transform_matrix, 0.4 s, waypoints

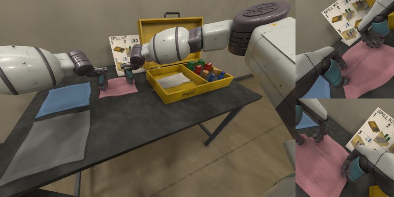R 901 -152 21, 0 0 -100, 98 18 0, 0, tips 23 48 152, 29 68 153, 7 61 154. L 893 30 36, 7 -2 -100, -97 24 -7, 34, tips 21 -32 153, 29 -85 155, 6 -86 154. Base. Head -22 42. Camera 255 -31 434, 69 -28 -67, -37 -93 0
right matrix: -0.180 0.984 0.003 0.901 0.984 0.180 -0.003 -0.152 -0.003 0.002 -1.000 0.021; gripper: 0.000; thumb: 0.023 0.048 0.152; index: 0.029 0.068 0.153; middle: 0.007 0.061 0.154
left matrix: -0.241 -0.968 0.069 0.893 -0.971 0.240 -0.017 0.030 0.000 -0.071 -0.997 0.036; gripper: 0.034; thumb: 0.021 -0.032 0.153; index: 0.029 -0.085 0.155; middle: 0.006 -0.086 0.154
base: 0.000 0.000 0.000
head: -0.384 0.734

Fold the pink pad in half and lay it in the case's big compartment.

right matrix: -0.180 0.984 0.000 0.901 0.984 0.180 -0.003 -0.152 -0.003 0.000 -1.000 0.016; thumb: 0.025 0.077 0.139; index: 0.029 0.051 0.146; middle: 0.007 0.050 0.148
left matrix: -0.238 -0.957 0.167 0.891 -0.971 0.235 -0.043 0.031 0.002 -0.172 -0.985 0.034; gripper: 0.063; thumb: 0.021 -0.014 0.153; index: 0.029 -0.101 0.155; middle: 0.006 -0.101 0.154
head: -0.382 0.734
